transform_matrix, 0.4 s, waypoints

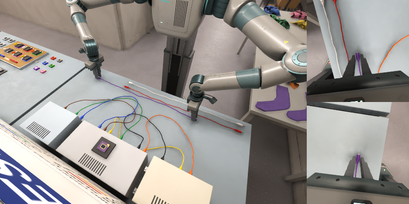R 410 -443 24, -1 -17 -98, -100 1 0, 19. L 425 310 23, 1 18 -98, 100 -8 -1, 19. Base. Camera 932 290 729, -55 -28 -78, -46 89 1
right matrix: -0.011 -1.000 -0.007 0.410 -0.985 0.012 -0.174 -0.443 0.174 0.005 -0.985 0.024; gripper: 0.019
left matrix: 0.075 0.997 0.007 0.425 0.981 -0.075 0.177 0.310 0.177 -0.007 -0.984 0.023; gripper: 0.019
base: 0.000 0.000 0.000

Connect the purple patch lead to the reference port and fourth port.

right matrix: -0.021 -1.000 -0.002 0.409 -0.985 0.021 -0.170 -0.443 0.170 -0.001 -0.985 0.014
left matrix: 0.092 0.996 0.013 0.425 0.981 -0.093 0.169 0.310 0.170 -0.003 -0.985 0.013
